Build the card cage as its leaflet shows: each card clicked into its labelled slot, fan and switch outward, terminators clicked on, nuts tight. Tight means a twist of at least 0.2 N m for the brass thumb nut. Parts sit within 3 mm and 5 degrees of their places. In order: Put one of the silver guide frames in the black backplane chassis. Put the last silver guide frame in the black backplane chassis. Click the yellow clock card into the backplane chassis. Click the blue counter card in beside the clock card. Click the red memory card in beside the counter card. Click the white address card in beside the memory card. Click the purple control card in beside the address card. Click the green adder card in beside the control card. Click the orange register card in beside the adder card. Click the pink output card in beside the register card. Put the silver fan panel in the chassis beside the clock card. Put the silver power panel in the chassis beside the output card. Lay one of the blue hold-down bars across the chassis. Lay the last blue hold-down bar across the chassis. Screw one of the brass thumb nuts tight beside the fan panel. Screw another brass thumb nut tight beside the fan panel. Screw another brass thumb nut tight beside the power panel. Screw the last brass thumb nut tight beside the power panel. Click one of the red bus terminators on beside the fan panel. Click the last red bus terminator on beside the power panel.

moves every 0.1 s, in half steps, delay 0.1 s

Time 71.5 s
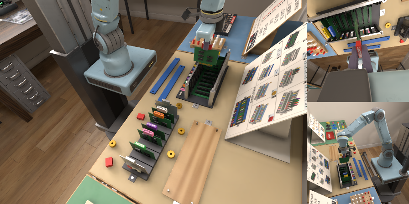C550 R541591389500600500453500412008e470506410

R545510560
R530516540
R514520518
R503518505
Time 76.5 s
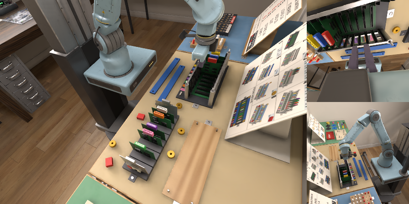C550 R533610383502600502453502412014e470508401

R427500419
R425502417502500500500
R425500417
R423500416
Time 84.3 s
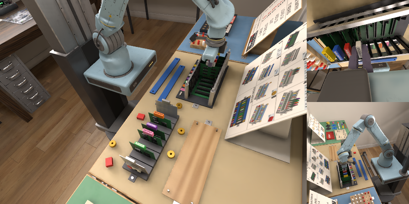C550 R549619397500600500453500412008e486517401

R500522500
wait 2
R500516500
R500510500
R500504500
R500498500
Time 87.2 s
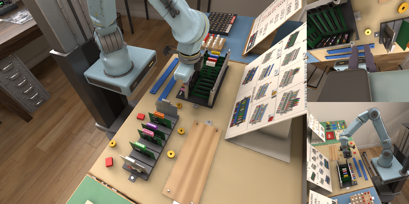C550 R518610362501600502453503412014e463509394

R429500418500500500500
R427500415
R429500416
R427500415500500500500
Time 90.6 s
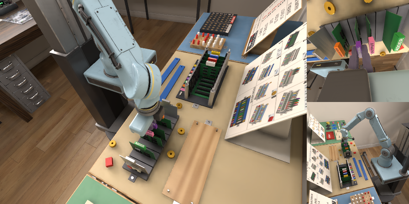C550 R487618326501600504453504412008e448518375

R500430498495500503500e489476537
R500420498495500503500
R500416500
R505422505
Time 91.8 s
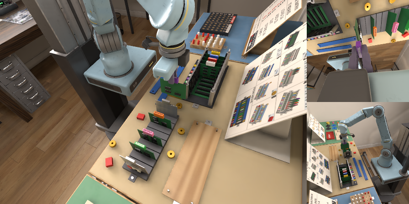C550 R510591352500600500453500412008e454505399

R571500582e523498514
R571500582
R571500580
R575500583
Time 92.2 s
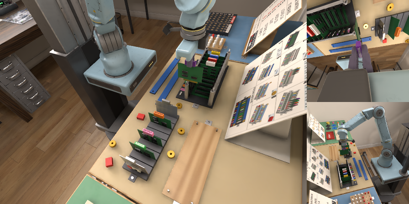C550 R526591370500600500453500412008e460505402

R571500580
R570502580
R563504572
R549510555
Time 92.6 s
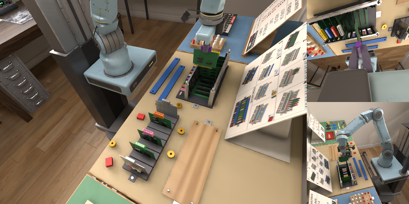C550 R540591385500600500453499412008e467507404

R531516534502500499500
R515520516
R503516505
R500508500
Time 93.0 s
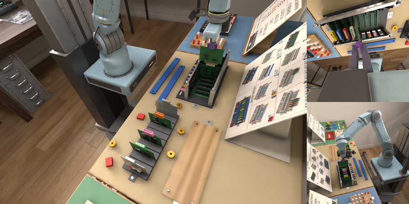C550 R546594391500600501453501412008e473509404

hold
hold
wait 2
R500514500
R500530498
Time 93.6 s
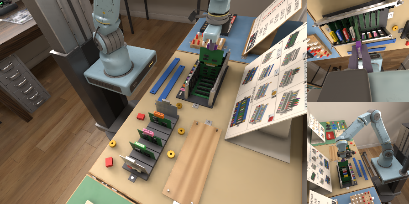C550 R546595391500600501453501412008e473509404

R500552498
R498570500e525522473
R500578502
R500572502
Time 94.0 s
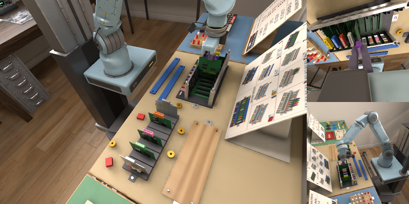C550 R545608391500600501453501412008e477512400

R500550502
R498530500
R499512498
R500504500
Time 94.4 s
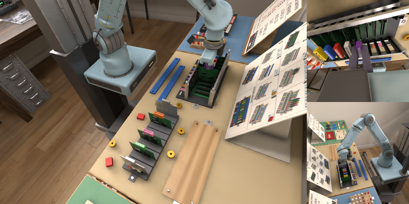C550 R545618391500600501453501412008e482516397

hold
hold
R500510500
R500518500
R500522500
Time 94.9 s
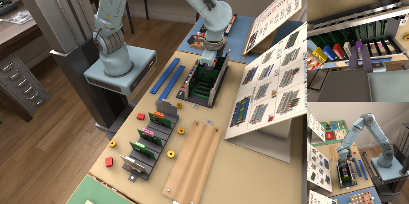C550 R546619391500600500453500412008e483516396

R500522500
R500524500
hold
hold
R500518500
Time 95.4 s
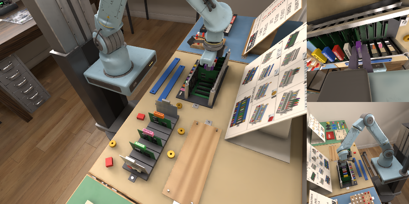C550 R546619391500600500453500412008e483517397

R500510500
R500504500
R500498500
R500496500
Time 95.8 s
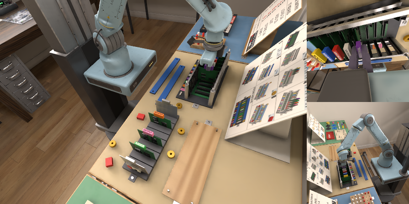C550 R546619391500600500453500412008e483517397

hold
hold
R500496500500500500510
R500496500500500500505
hold
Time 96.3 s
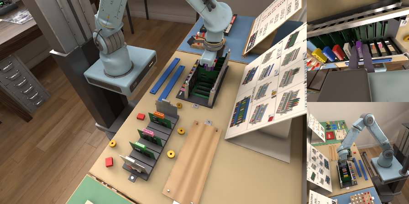C550 R546619391500600500453501412015e483516397

hold
R500494500
R501484502
R498470500
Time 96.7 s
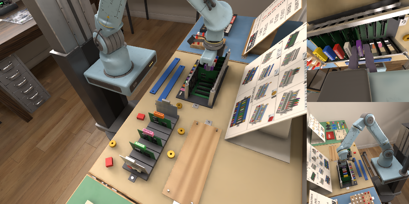C550 R546617391500600501453501412014e482516397

R494460492
R479464475
R462480452
R446494434
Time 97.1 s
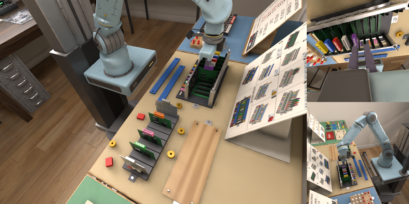C550 R543610388500600500453501412014e478513399

R435498419e451492472
R430500414
R428500411502500499500
R430500414
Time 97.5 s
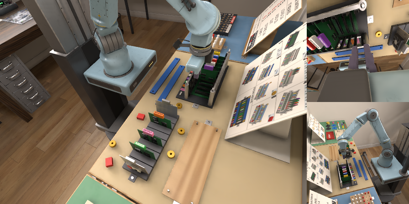C550 R528610370500600501453501412014e468511394

R430500414
R428500413
R430500414
R430502414
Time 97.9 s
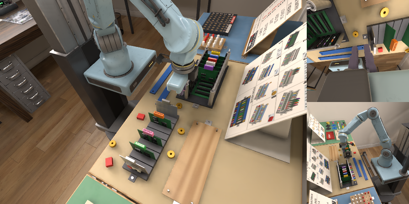C550 R510609349501600502453502412014e456511387

R430502412
R428500413500500498500
R431500416e458520461
R432500414502500500500
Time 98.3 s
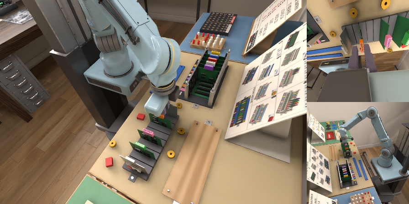C550 R497609332502600503453503412014e450513381

R428500411
R436504421
R446508434
R462516452
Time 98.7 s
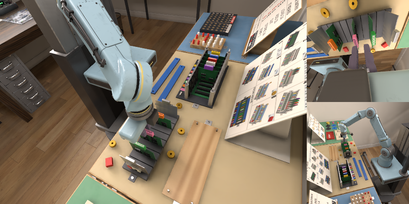C550 R482610314502600504453504412014e443519373

R479524475
R492522490
R499510498
hold
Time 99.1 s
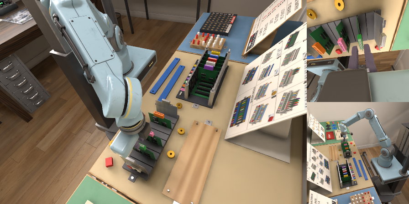C550 R478614309502600504453504412014e441523368

hold
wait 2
R502508500
R500516500
R500524502
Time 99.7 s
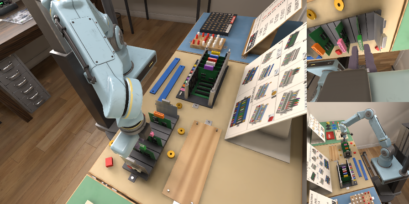C550 R478616309502600503453504412014e441523367

R500526502
R500522500
R500516498
R500510498
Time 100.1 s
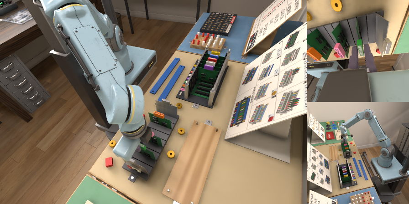C550 R478621309502600503453504412014e441525365

R500504500
hold
hold
R500500500500500500486
hold
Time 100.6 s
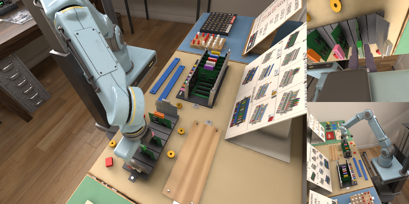C550 R478621309502600503453504412014e441525365

hold
hold
hold
hold
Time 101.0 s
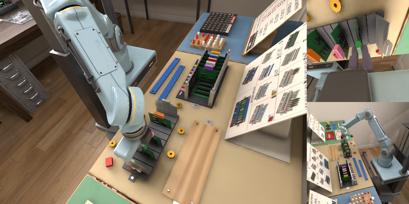C550 R478621309502600503453504412009e441525365

R500498500
R500486500
R500470500
R500452498498500501500
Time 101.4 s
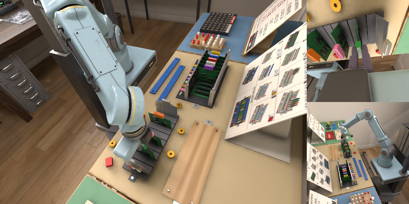C550 R478619309502600503453504412008e441524367

R499436498
R499422498495500503500
R500416498e496472534
R505418505498500501500e495476532
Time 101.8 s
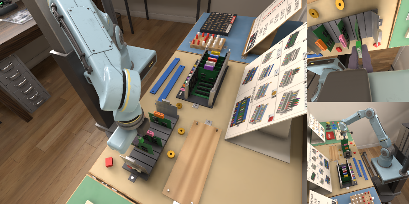C550 R478604309500600500453500412008e441518374

R509428512
R526452531
R543478551
R558494569
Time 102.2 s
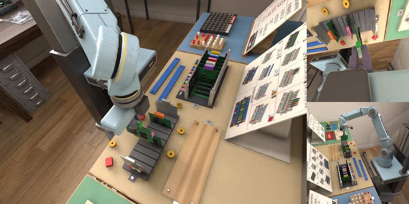C550 R480591312500600500453500412008e442514379

R566498579
R571500584
R569500582
R571500584
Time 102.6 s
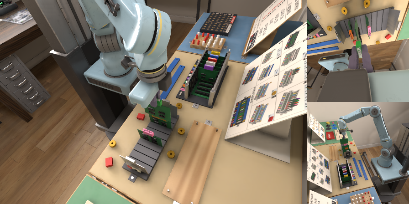C550 R494591329500600500453499412008e447510388

R571498584
R569498584e521490523
R569500584502500499500
R569502582
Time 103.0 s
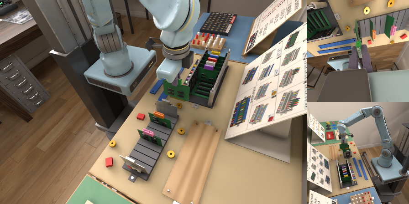C550 R510590348500600499453499412008e453507395

R571500584
R571498584
R571500584
R568500580
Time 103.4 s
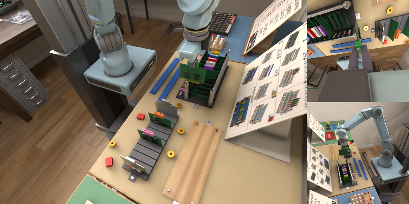C550 R526591366500600500453500412008e460506399

R566502579
R554506566
R538512546
R521518525e516510492
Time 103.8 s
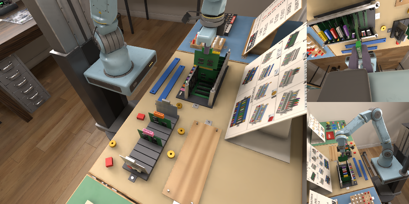C550 R541592384500600500453500412008e469508402

R508520510
R502514500
hold
hold
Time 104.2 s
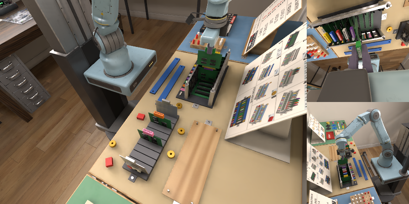C550 R543595386500600500453500412008e471509400

hold
hold
R498512500
R499530498
R500554498
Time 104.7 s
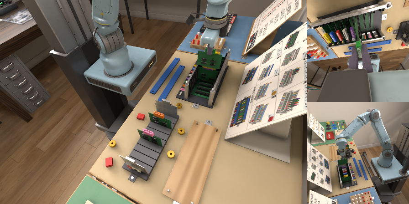C550 R542596386500600500453500412008e471509400

R500570500
R500574500
R500568500
R500550500
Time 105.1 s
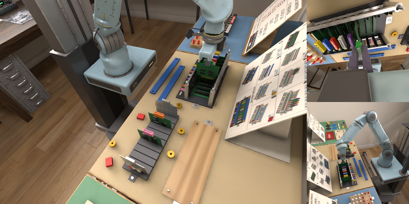C550 R543610385500600500453500412008e476513396

R500530502
R498514501
R500504500
hold
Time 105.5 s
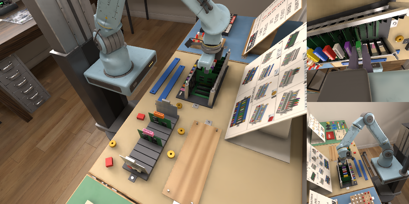C550 R543618386500600500453500412008e480516394

hold
R500510500
R500518500
R500522500
R500522500
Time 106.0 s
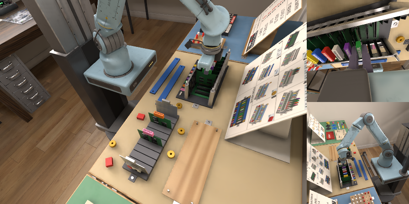C550 R543619386500600500453500412008e480517393

R500522500
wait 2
R500516500
R500510500
R500504500
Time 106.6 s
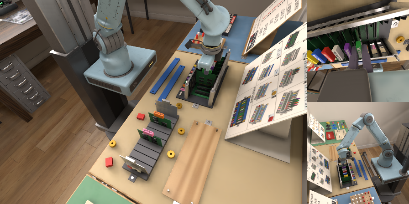C550 R543619386500600500453500412008e481517393

R500498500
R500496500
hold
hold
R500496500500500500510
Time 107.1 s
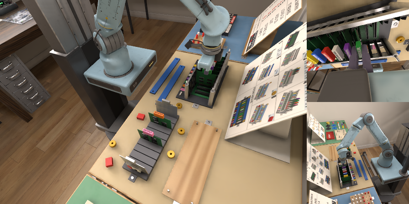C550 R543619385500600500453500412008e480516393

R500496500500500500505
hold
hold
R500494500
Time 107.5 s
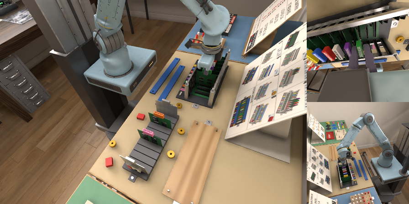C550 R543618385500600500453500412014e480516394

R501482502
R498470500
R492460492e473486502
R477464476e464486498
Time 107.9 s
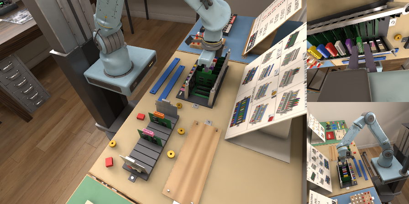C550 R542613385500600500453500412014e478515395

R457482457502500500500e459486492
R438494440502500499500
R428498430
R422498422
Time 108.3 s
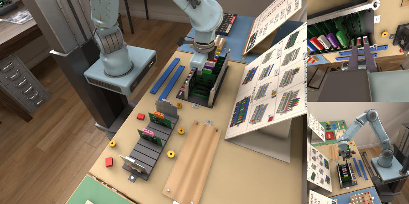C550 R532610375501600501453501412014e469512393

R420500420502500500500
R420502422
R420500422
R420500422500500498500
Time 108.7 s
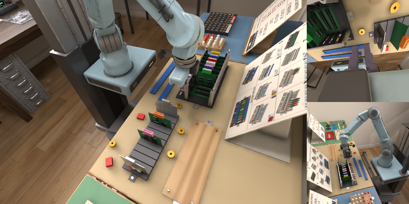C550 R514610358501600502453502412014e458510390

R420500420502500499500
R429502428e457510472
R442508441
R458516459
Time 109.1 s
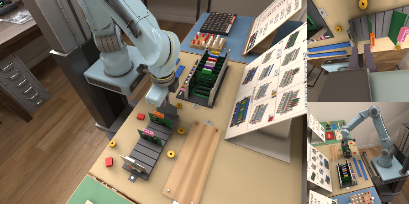C550 R497610342502600504453504412014e448511385

R476524478500500500500
R492522492
R498512500
hold
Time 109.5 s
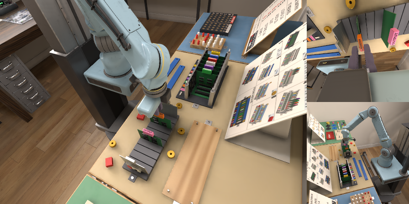C550 R493614337502600504453504412014e446513381

R500500500
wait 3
R500506500
R502516500
R502524500
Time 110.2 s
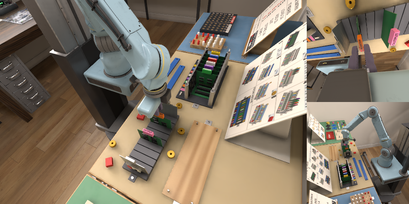C550 R493615337502600504453504412014e446514380

R500526500
R498522500
R499516498
R500508498
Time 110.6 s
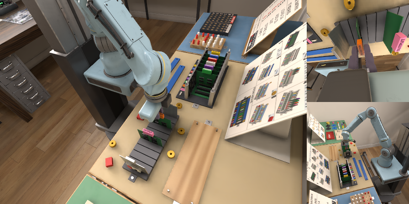C550 R493620337502600504453504412014e447516377

hold
R500500500
hold
R500500500500500500486
hold
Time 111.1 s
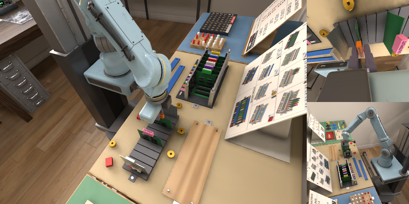C550 R493621337502600504453504412014e447516377

hold
hold
hold
hold
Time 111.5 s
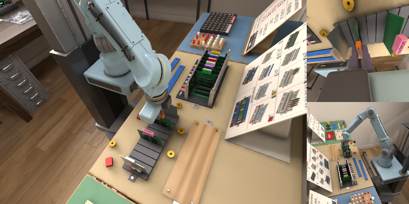C550 R493621337502600504453504412009e447516377

R500498500
R500486500
R500472500
R498452500498500501500
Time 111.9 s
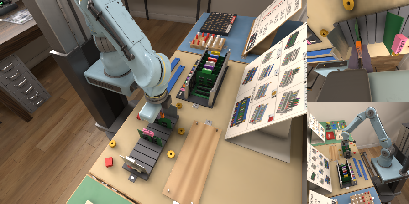C550 R493619337502600504453504412008e447515378

R499434498495500503500
R500422498495500503500
R500418500
R503422503498500501500
